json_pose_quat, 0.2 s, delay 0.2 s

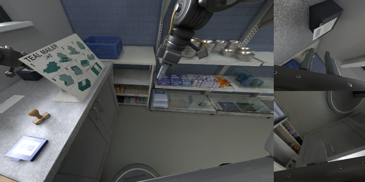R 434 -154 202, 9 19 -98, -91 42 0, 0. L 762 573 152, 80 37 -48, 14 65 75, 29. Base. Head -8 44. Camera 132 -11 423, 71 -10 -70, -14 -99 0
{"right": {"position": [0.434, -0.154, 0.202], "rotation": [0.088, -0.535, 0.838, 0.057], "gripper": 0.000}, "left": {"position": [0.762, 0.573, 0.152], "rotation": [0.383, 0.243, 0.824, 0.340], "gripper": 0.029}, "base": [0.000, 0.000, 0.000], "head": [-0.141, 0.770]}

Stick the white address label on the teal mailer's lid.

{"left": {"position": [0.763, 0.587, 0.101], "rotation": [0.424, 0.308, 0.740, 0.421]}}
